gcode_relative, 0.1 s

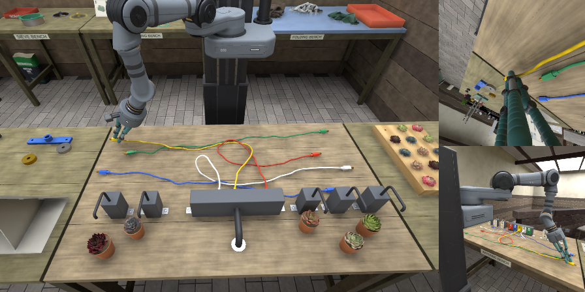R 379 -480 47, -6 -57 -82, 8 82 -57, 13. Base. Camera 1082 -66 719, -69 2 -72, 3 100 0

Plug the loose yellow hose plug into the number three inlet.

G91 G1 X0.0 Y0.0 Z0.0 A0.0 B0.0 C0.0 S0.0
